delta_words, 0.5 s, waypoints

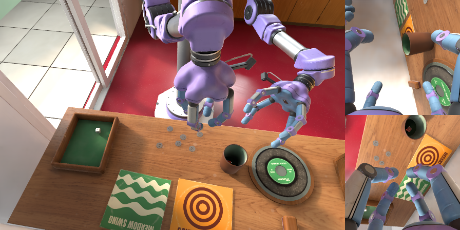R 81 464 301, 8 98 -16, -49 -10 -87, 29, tips 0 -25 178, 24 0 179, 0 24 179, -24 0 179. L 287 565 334, -70 35 -63, -30 65 70, 150, tips 0 85 179, 85 0 179, 0 -85 179, -85 0 179. Camera 711, 0 83 56, 100 0 0

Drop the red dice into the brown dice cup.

R left 4 away 1 tipaway 0t500499500i500500500m500500500r500500500 L right 4 up 3 away 3 tipaway 0 open 1t500500500i499500500m500501500r500499501
